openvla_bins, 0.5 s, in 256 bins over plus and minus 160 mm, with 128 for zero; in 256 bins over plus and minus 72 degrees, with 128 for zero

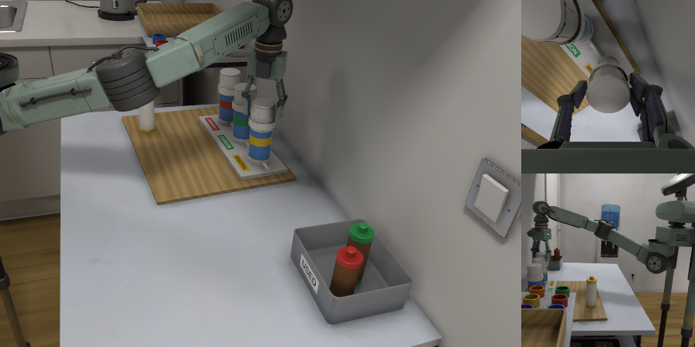R 5 -155 1156, -8 85 53, 97 18 -15, 68. Base. Camera 652, 8 -84 -53

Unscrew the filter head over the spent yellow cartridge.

128 128 128 120 215 182 145 128 128 128
